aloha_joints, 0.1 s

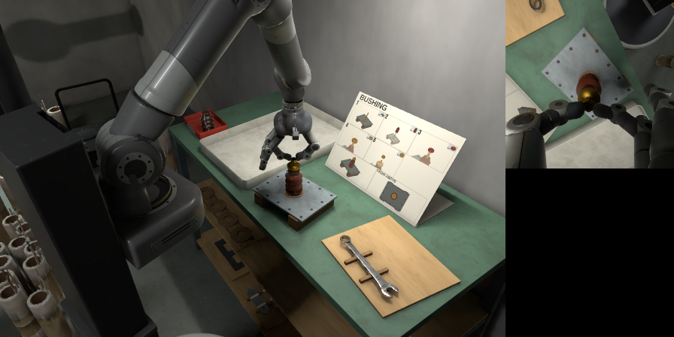R joints 22 39 29 110 -41 45 -118, 573 13 187, 0 0 -100, -66 75 0, 11, tips 0 -20 158, 30 95 176, 0 15 160, -30 95 176. Torso joints 888. Base. Camera -218 -651 885, 56 60 -58, 70 -71 -6
[0.380, 0.688, 0.500, 1.915, -0.718, 0.777, -2.059, 0.07, 0.000, -0.020, 0.158, 0.030, 0.095, 0.176, 0.000, 0.015, 0.160, -0.030, 0.095, 0.176, 0.888, 0.000, 0.000, 0.000]

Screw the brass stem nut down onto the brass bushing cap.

[0.305, 0.669, 0.406, 1.911, -0.616, 0.752, -1.673, 0.00, 0.000, -0.014, 0.155, 0.030, 0.095, 0.176, 0.000, 0.007, 0.157, -0.030, 0.094, 0.176, 0.888, 0.000, 0.000, 0.000]
